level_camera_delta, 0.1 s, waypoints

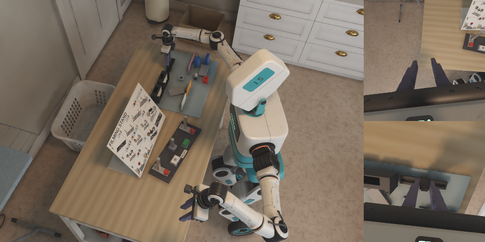R -61 1694 1600, 0 100 0, 29 0 96, 28. L 29 1399 500, -43 90 4, 11 1 99, 39. Base. Camera 1780, 1 83 56, 100 -2 0

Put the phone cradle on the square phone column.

R500499499499501499473 L501500500500500500500 B499500500
